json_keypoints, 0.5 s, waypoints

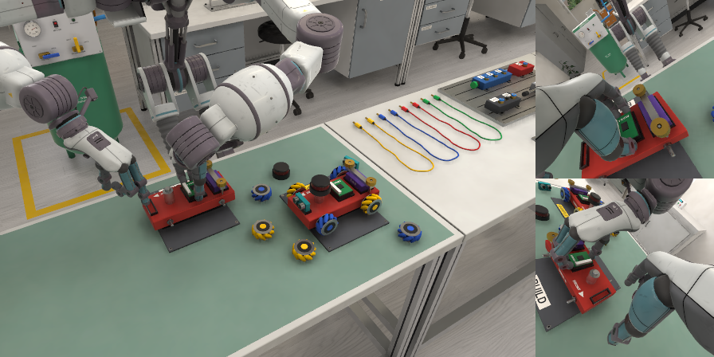R 565 -382 134, 0 0 -100, 86 51 0, 64, tips 21 2 155, 27 118 156, 7 57 118. L 568 -217 79, -4 0 -100, 100 0 -4, 49, tips 21 -23 153, 34 -92 155, 9 -92 154. Base. Camera 1369 -455 780, -67 38 -64, 50 86 -1
{"right": {"points": [565.3, -381.8, 253.9, 528.4, -403.4, 134.1, 601.0, -360.2, 133.7], "thumb": [21.4, 2.4, 155.2], "index": [26.9, 117.9, 156.0], "middle": [7.1, 56.6, 118.2]}, "left": {"points": [572.6, -217.2, 198.9, 602.5, -216.8, 77.6, 533.5, -216.8, 80.3], "thumb": [21.4, -22.7, 152.9], "index": [34.3, -92.0, 154.6], "middle": [9.1, -92.3, 154.3]}, "base": [0.0, 0.0, 0.000]}

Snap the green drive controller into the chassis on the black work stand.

{"right": {"points": [564.6, -381.5, 253.3, 520.5, -407.5, 133.6, 607.5, -355.7, 133.1], "thumb": [20.8, -7.1, 153.0], "index": [21.4, 128.2, 153.0], "middle": [8.1, 53.9, 92.7]}, "left": {"points": [572.0, -217.0, 201.9, 594.4, -216.7, 81.0, 540.4, -216.7, 83.1], "thumb": [24.4, -59.7, 142.9], "index": [32.3, -73.0, 150.6], "middle": [8.2, -73.3, 148.3]}, "base": [-0.1, 0.1, 0.000]}
